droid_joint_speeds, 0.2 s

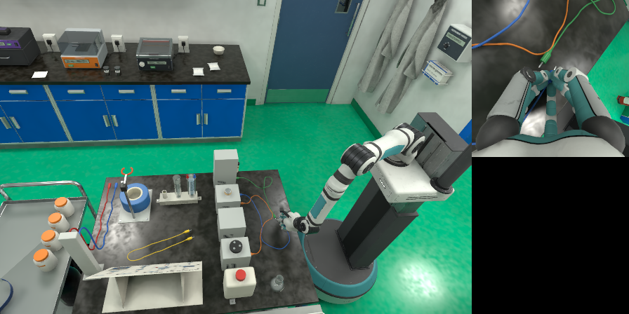R joints -27 76 93 108 -44 97, 531 56 30, 23 -63 -74, -97 -6 -25, 9, tips 0 -12 146, 11 -4 145, 7 9 146, -6 12 145, -11 -5 145. Torso joints 857. Base. Camera 967 848 1330, -12 -70 -71, -99 10 8

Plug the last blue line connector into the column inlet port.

[0.12, -0.27, 0.67, -1.56, -0.01, 1.12, 1.00, 0.000, 0.000, 0.000, 0.000, 0.000, 0.000, 0.000, 0.000, 0.000, 0.000, 0.000, 0.000, 0.000, 0.000, 0.000, 0.000, 0.000, 0.000, 0.00]
